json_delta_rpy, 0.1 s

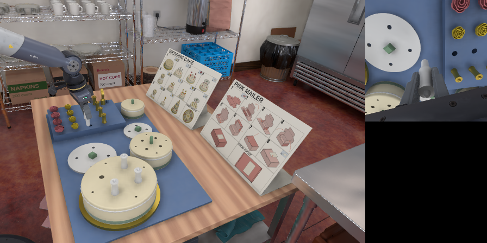R 552 133 925, 18 4 -98, -19 98 1, 23. Base. Camera 410 -829 1502, 44 72 -53, 88 -47 9

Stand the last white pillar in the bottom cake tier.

{"arm": {"position": {"x": -1.7, "y": -24.7, "z": 1.8}, "rotation": {"roll": -0.1, "pitch": 0.4, "yaw": -2.9}, "grip": 0.00}}
